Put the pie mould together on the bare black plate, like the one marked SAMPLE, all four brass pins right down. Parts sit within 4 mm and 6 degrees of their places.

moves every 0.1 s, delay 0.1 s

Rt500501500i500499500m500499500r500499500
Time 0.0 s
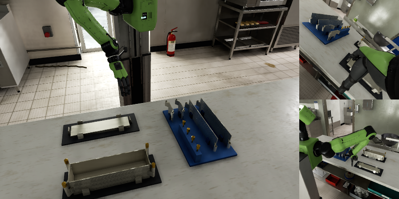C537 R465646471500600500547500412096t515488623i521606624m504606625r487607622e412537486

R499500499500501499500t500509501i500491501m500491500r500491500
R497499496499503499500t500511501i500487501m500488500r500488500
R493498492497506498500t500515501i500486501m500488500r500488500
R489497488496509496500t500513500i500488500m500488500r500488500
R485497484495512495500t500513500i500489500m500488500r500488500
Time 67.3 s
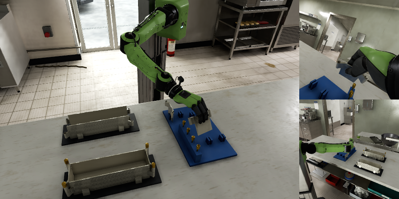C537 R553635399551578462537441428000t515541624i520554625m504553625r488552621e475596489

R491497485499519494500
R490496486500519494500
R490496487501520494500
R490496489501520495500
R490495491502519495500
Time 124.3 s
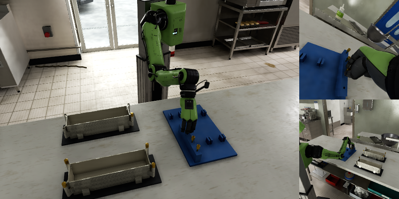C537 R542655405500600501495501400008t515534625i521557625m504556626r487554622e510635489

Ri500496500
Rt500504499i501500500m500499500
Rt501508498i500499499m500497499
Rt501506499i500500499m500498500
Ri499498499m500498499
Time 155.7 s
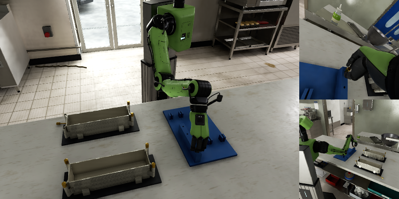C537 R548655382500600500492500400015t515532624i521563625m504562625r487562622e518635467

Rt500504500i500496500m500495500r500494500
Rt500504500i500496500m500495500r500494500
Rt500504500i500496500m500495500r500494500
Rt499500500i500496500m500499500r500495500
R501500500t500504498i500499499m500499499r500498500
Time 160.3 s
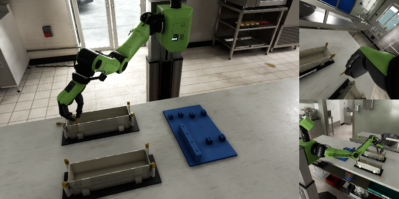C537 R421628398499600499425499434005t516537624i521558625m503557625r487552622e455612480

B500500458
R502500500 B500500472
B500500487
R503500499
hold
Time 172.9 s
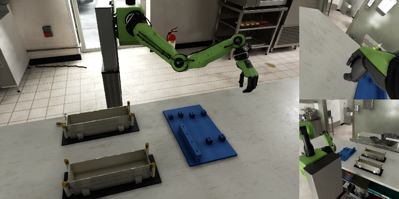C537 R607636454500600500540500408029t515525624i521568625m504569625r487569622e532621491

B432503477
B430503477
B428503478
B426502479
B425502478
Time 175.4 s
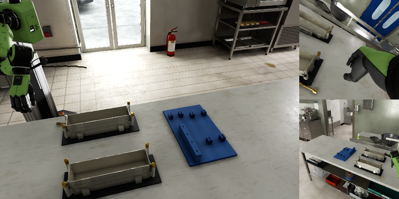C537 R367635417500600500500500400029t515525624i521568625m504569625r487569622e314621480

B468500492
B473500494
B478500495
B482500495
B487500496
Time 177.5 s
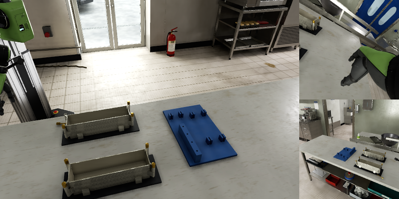C537 R347635419500600500497500400061t515496625i517600626m506544588r489541588e295621484

Rm500498493r501500487
Rm500500497r501500495
R501500500t500504501i500496501
R505504502500500499500t500511501i500488501
R511508503499500497500t500512501i500488500
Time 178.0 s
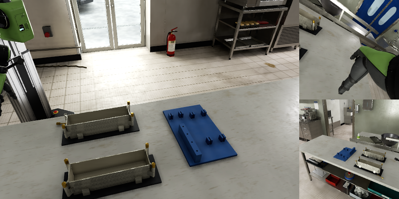C537 R347635419500600500497500400067t515490624i516600626m506544575r490540566e295621484

R519515506499500495500t500513500
R526521508499499493500t499512500i499492499
R533527511499499490500t499513500i499487500
R538530514498499488500t500513500i500487500
R538529516499499487500t500511500i500488500
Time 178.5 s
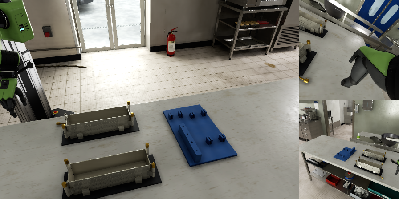C537 R360646423513599499498499400037t514510624i515581625m506544574r490540566e299628489

R536526515499499487500t500510500i500488500
R531520513499499488500t500509500i500495500
R525515511499500490500t500508500i500495500
R520513510500500492500t501501499i501496499
R516514510500500493500t501504499i501490499m500500497r500500497
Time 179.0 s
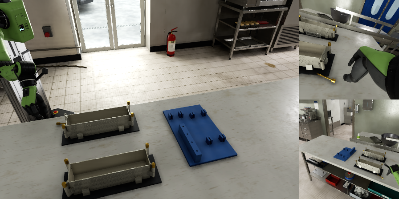C537 R377658430533594498499498400017t515525624i515569625m506544574r490540566e302634496

R513516510501500494500t500501500i500499500m499500500r500501500
R511517510501500495500t500505500i500498500m500500499r500501499
R508514508501500497500t500499500i499502500m500500502r500500501
R506510506501499498500t500500501i499502500r500500501
R503505504m500500501
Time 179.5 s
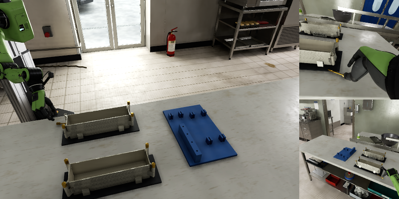C537 R383665435541591500499500400012t515527624i515565625m506544574r490540565e302638499

hold
hold
R500500500t500500499
hold
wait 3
R500505500
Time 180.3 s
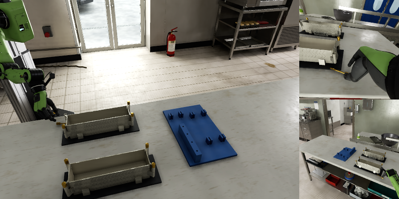C537 R384666435542591500500500400014t515526624i515567625m506544574r490541566e302638499

R500510500500500499500
R499513500
R499512499
R500512500500500499500
R500512500
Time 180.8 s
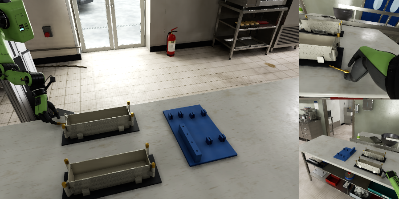C537 R384672435543590500500501400014t515526624i515567625m506544574r490541566e301640500

R500510500500500499500
R500508500
R500504501500500499500
R500501501
Rt500502500i500498500
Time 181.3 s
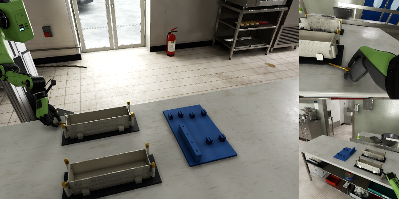C537 R384675435544590500500501400014t515527624i515567625m506544574r490541566e300641501

Rt500504500i501497500m500500497r500500497
Rt500503500
Rt500503500i500497500m500500497r500500497
Rt499497500i499503500m500500502r500500502
R500501499t499496500
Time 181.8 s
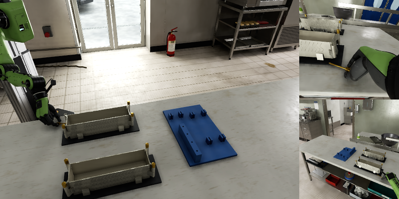C537 R384675435544590500500501400009t516529624i516564625m506544572r490541563e301641501

Rt499495501
hold
Rt499496501i500502501
Ri500501501
Rt499505500i500496500
Ri500494500
Ri500494500
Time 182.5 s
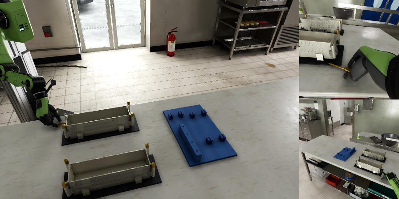C537 R384675435544590500500500400011t516528625i515565626m506544574r490541566e301641501

Rt499506500i500495500
Rt499505500i500494500
Rt500505500i501494500
Rt499506500i501494500
Rt499504499i500496499
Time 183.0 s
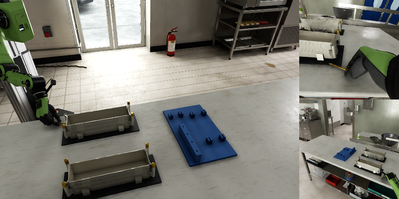C537 R384675435544590500500501400003t516533625i516558626m506544574r490541566e301641501

Rt500508497i501493497m500500498r500500498
Rt500509497i501492497m500500497r500500497
R500501500t500511497i502490497m500500497
Rm500500497r500500497
R500498500m500500497r500500497
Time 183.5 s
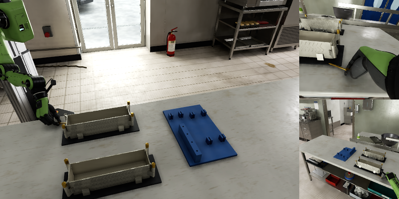C537 R384675435544590500500501400001t516534625i516558626m506544571r490541563e301641501

R500495500500500501500t500509497i501491497m500500497
R500492499t500507498i501493498m500500497r500501497
R500490500500500501500r500501499
R500489500m500500499
R500489500500500501500
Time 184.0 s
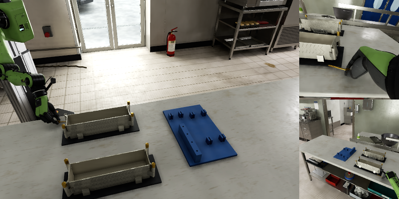C537 R384672435543590500500501400002t515534625i516558626m507544567r490542559e301640500

R500485500
R501479500500500502500
R501472500
R501464500500500502500
R500461500500500502500
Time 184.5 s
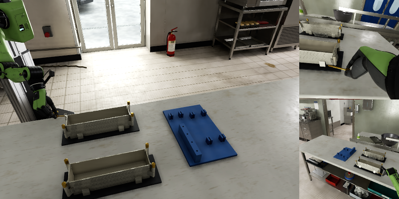C537 R384659435540592500499501400002t515534625i516558626m507544567r490542560e304636498

R500464500t502507498i500493498m500500501r500500501
R500474501
R501483501
R500491500
R500496500
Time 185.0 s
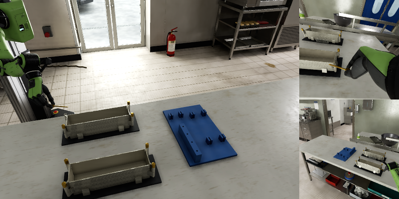C537 R384646435539592500499501400001t516534625i516558626m507544568r490542561e307631496

R500499500
hold
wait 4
R500500501499498501500
R501499501498497502500
R502499501498495503500
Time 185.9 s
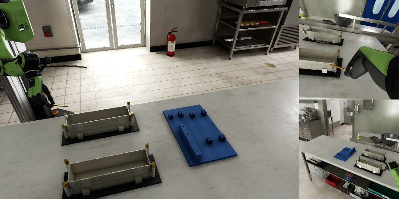C537 R384646435538593500502499400001t516534625i516558626m507544568r490542561e307631496

R502498501497494503500
R503498502496492504500
R503498502495490505500
R504497502494488507500
R504495502493487507500
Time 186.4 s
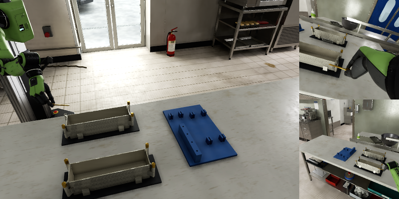C537 R385645436530596498518492402001t516534625i516558626m507544568r490542561e308630497

R505494502492486507500
R505493501491486507500
R505492500491486508500
R505491500490485508500
R505492500490486508500
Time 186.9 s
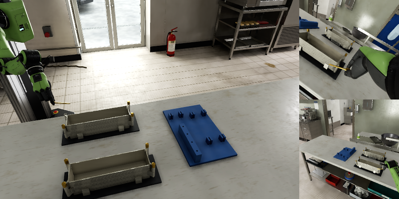C537 R387642436518598488545481413001t516534625i516558626m507544568r490542561e309629497

R505493500489486507500
R505493500489486507500
R505493500489487508500t500506499
R505493500489487508500
R505495500489487508500
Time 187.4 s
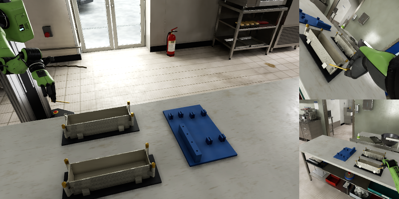C537 R390638435509595471568473432002t516534625i516558626m507544568r490542561e310629498

R505495500489487508500
R505495500488488507500
R505494500488488507500
R505494499487488507500
R505493499487488507500
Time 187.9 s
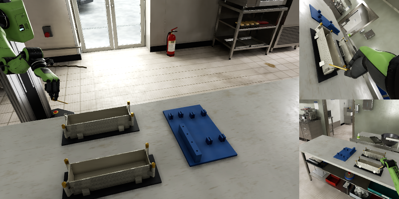C537 R392635433505588452585471456002t516534625i516558626m507544568r490542561e311629499

R505494499487489507500
R506494499487489507500
R505494499488490507500
R503496500492494504500
hold
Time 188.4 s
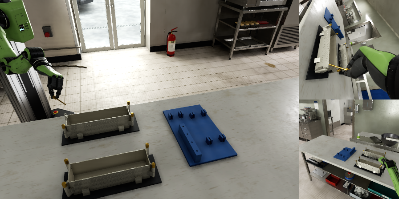C537 R395631432505576435594475478002t516534625i516558626m507544568r490542561e311630500

hold
R500499500500500500500
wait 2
R502498500496497502500
R504497500492494504500
R504498500491493505500
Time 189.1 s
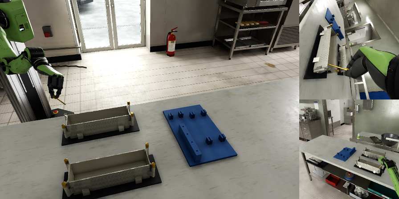C537 R395630432506573432595476482002t516534625i516558626m507544568r490542561e311630500

R503498500492494505500
R503499501493495504500
R503499501494496503500
R503500501494496503500
R503500501494496503500
